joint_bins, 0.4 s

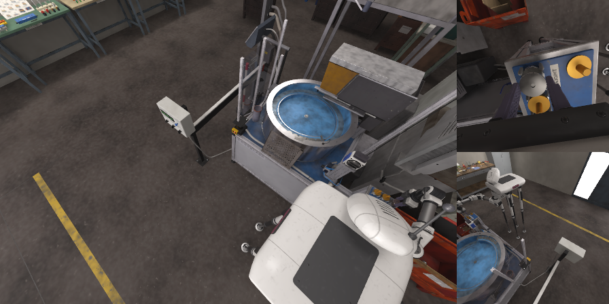R joints 76 95 -86 80 -86 95 -88, 721 -345 81, -1 -1 -100, -100 -5 1, 44. Torso joints 660. Base. Camera -214 325 1235, 34 33 -88, 68 -73 -1

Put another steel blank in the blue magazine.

129 122 123 130 123 122 129 125 128 128 128 128
